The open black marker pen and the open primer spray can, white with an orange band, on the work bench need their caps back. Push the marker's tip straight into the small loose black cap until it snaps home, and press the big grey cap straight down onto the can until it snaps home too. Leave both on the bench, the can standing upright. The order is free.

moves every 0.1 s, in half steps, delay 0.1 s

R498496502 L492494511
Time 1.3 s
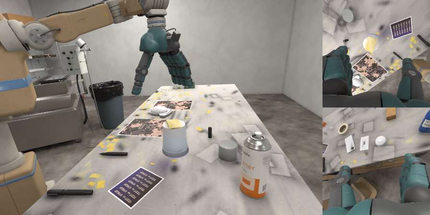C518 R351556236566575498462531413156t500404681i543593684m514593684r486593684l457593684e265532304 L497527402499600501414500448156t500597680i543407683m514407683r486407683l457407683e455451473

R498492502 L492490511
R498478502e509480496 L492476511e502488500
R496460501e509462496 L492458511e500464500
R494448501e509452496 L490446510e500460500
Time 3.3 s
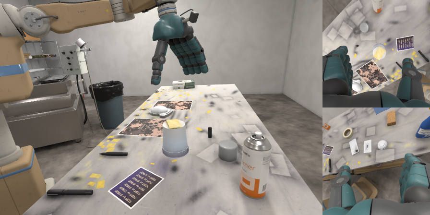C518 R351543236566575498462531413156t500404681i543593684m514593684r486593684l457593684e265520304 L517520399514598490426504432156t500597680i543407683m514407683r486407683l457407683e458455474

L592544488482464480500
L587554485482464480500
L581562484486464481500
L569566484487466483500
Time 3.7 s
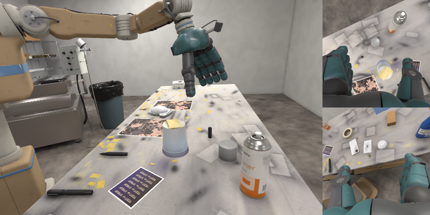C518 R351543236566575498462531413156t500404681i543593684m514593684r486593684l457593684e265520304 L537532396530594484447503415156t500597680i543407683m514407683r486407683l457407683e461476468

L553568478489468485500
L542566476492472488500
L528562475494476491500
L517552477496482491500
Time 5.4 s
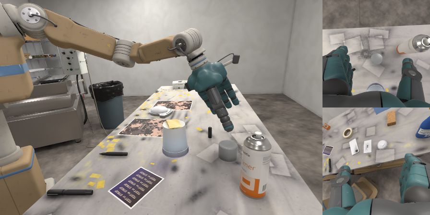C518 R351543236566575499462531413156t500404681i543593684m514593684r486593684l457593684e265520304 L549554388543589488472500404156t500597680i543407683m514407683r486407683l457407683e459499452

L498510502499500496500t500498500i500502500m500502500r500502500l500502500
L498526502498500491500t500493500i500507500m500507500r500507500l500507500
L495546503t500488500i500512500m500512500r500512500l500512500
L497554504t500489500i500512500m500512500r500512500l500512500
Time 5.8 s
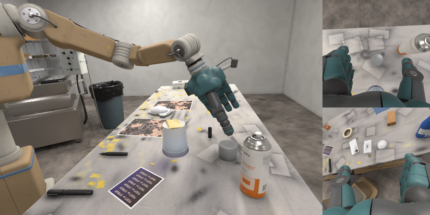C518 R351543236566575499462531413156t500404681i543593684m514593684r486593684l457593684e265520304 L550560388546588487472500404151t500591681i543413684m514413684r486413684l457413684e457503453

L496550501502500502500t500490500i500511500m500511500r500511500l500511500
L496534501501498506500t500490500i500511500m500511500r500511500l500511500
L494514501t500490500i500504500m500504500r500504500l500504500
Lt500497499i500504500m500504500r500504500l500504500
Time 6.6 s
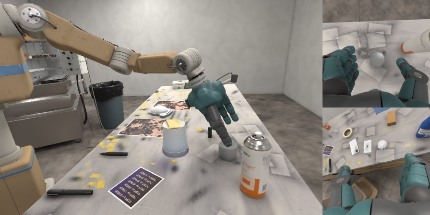C518 R351543236566575498462531413156t500404681i543593684m514593684r486593684l457593684e265520304 L549569388544589487473500404123t500576681i543427684m514427684r486427684l457427684e456506449

L498496502t500495501i500502500m500502500r500502500l500502500
Lt500487501i500506500m500506500r500506500l500506500
L498494502t500499500i500501500m500501500r500501500l500501500
Lt500493500i500503500m500503500r500503500l500503500
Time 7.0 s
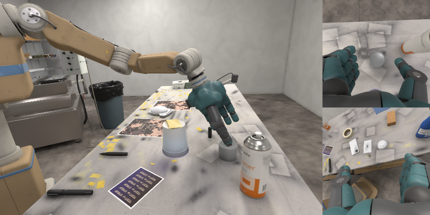C518 R351543236566575499462531413156t500404681i543593684m514593684r486593684l457593684e265520304 L550569388544589487473500404112t500569682i543431684m514431684r486431684l457431684e456506449

Lt500506499i500498500m500498500r500498500l500498500
hold
L498510502t500499499i500505500m500505500r500505500l500505500
L500540498502502500500t500491499i500511500m500511500r500511500l500511500
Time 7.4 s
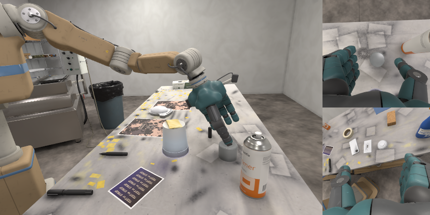C518 R351543236566575498462531413156t500404681i543593684m514593684r486593684l457593684e265520304 L550571388544589487473500404112t500571681i543432684m514432684r486432684l457432684e456507449

L503556495i500511500m500511500r500511500l500511500
L503550495t500489500i500511500m500511500r500511500l500511500
L500534498t500488500i500511500m500511500r500511500l500511500
L498518500t500488500i500511500m500511500r500511500l500511500
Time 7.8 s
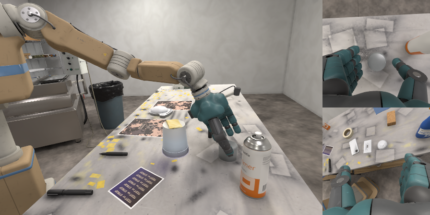C518 R352543236566575499462531413156t500404681i543593684m514593684r486593684l457593684e265520304 L551581387543589488472500404090t500561681i543444684m514444684r486444684l457444684e454511442

L496506499t500488500i500512500m500512500r500512500l500512500
L496500501t500488500i500512500m500512500r500512500l500512500
Lt500488500i500512500m500512500r500512500l500512500
Lt500488500i500512500m500512500r500512500l500512500
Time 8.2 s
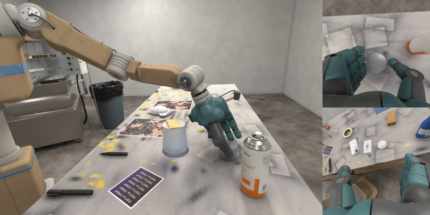C518 R351543236566575498462531413156t500404681i543593684m514593684r486593684l457593684e264520304 L551583387543589488472500404064t500548681i543458684m514458684r486458684l457458684e454512441

Lt500488500i500506500m500506500r500506500l500506500
Lt500499499i500501499m500501499r500501499l500501499
Lt500488497i500505498m500504498r500504498l500505498
Lt500476493i500510497m500510497r500510497l500510497
Lt500467490i500514497m500514497r500514497l500514497
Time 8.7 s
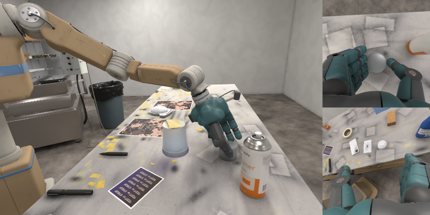C518 R351543236566575499462531413156t500404681i543593684m514593684r486593684l457593684e265520304 L551583387543589488472500404055t500544680i543463683m514463683r486463683l457463683e454512441

L495494503t500469491
Li500514497m500515497r500515497l500514497
Li500514497m500515497r500515497l500514497
hold
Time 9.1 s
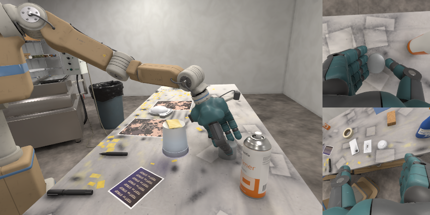C518 R351543236566575499462531413156t500404681i543593684m514593684r486593684l457593684e265520304 L551583387543589488472500404050t500540679i543465683m514465683r486465683l457465683e454512442

hold
L491472494500502500500
L487446485500504498500
L477420471500506498500
L468406459500508500500
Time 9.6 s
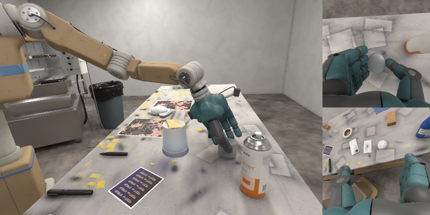C518 R352543236566575499462531413156t500404681i543593684m514593684r486593684l457593684e265520304 L550576385544589487470501404049t500540679i543465683m514465683r486465683l457465683e455510444

L463396452502510500500
L461396449502512502500
L463394450502512502500
L463396450500510502500
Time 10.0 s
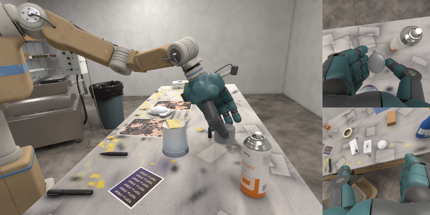C518 R351543236566575499462531413156t500404681i543593684m514593684r486593684l457593684e265520304 L542553372542589485462502407049t500540679i543465683m514465683r486465683l457465683e458504444

L473400441500510502500
L483410433498510502500
L497436436498510500500
L505464448498506500500
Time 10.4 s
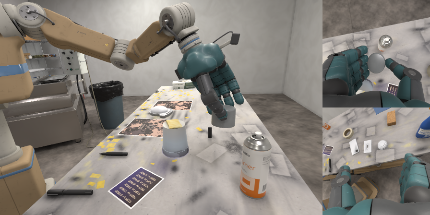C518 R351543236566575498462531413156t500404681i543593684m514593684r486593684l457593684e265520304 L539536361541589481457501410049t500540679i543465683m514465683r486465683l457465683e461499434

L504484470498504500500
L500490492
L497494505498500498500
hold
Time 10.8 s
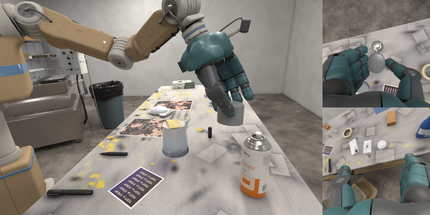C518 R352543236566575499462531413156t500404681i543593684m514593684r486593684l457593684e264520304 L540534355540589480454500411049t500540679i543465683m514465683r486465683l457465683e462498430

hold
L517496487
L539496471
L546494465
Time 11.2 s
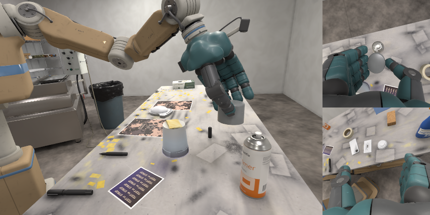C518 R351543236566575498462531413156t500404681i543593684m514593684r486593684l457593684e265520304 L543534354541589479455500411049t500540679i543465683m514465683r486465683l457465683e462496424

L543496468
L533500478
L519508486
L509514494
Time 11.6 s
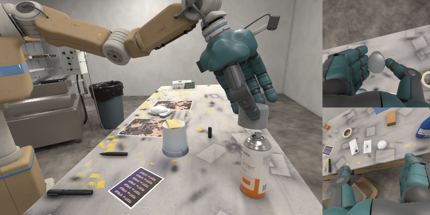C518 R352543236566575498462531413156t500404681i543593684m514593684r486593684l457593684e264520304 L553535347540589480455500411049t500540679i543465683m514465683r486465683l457465683e462491412

R496496501 L503522496
L500526500
L496524501
L495520503
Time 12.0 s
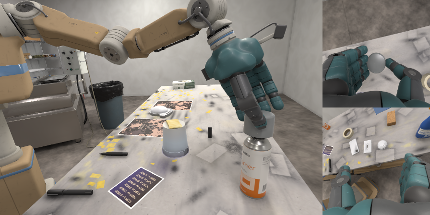C518 R351543236566575498462531413156t500404681i543593684m514593684r486593684l457593684e264520304 L554540346540589480455500411050t500540679i543464683m514464683r486464683l457464683e461492410

L493516503
L493506503
L493498503
hold
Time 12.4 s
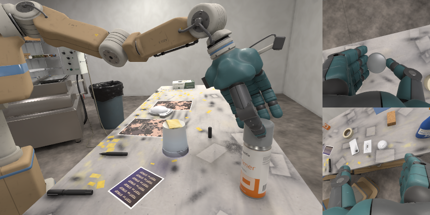C518 R352543236566575499462531413156t500404681i543593684m514593684r486593684l457593684e264520304 L554544346541589480455500411052t500542679i543464683m514464684r486464684l457464683e461493410

hold
L495496503
L495502503
L495506503
L493506503
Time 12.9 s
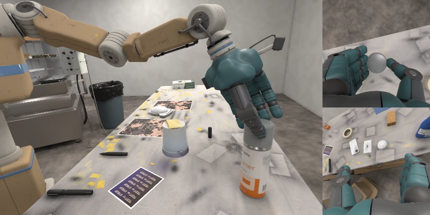C518 R351543236566575499462531413156t500404681i543593684m514593684r486593684l457593684e264520304 L554545346541589479455500411054t500543679i543464684m514464684r486464684l457464684e460493410

L493506503
L493508503
hold
hold
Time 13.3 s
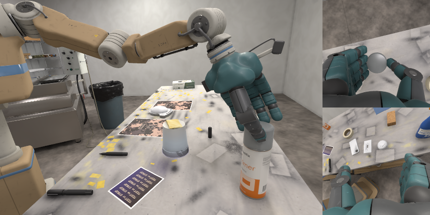C518 R351543236566575499462531413156t500404681i543593684m514593684r486593684l457593684e265520304 L554546346541589479454500411055t500544679i543463684m514463684r486463684l457463684e460494410

hold
L493508503
L493512503
L495518505
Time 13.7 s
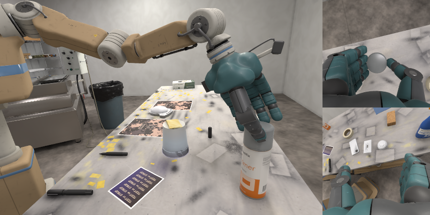C518 R351543236566575499462531413156t500404681i543593684m514593684r486593684l457593684e265520304 L554546346541589479454501411055t500544679i543463684m514463684r486463684l457463684e460494409

L495522505
L495528505
L495530505
L495534505
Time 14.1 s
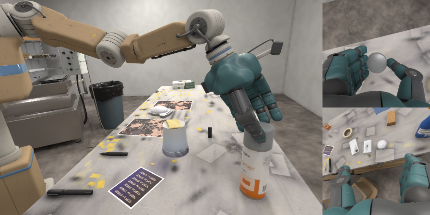C518 R351543236566575499462532413156t500404681i543593684m514593684r486593684l457593684e265519304 L554547346543588480454501411056t500545679i543463684m514463684r486463684l457463684e460494409

L495536505
L495538505
hold
hold
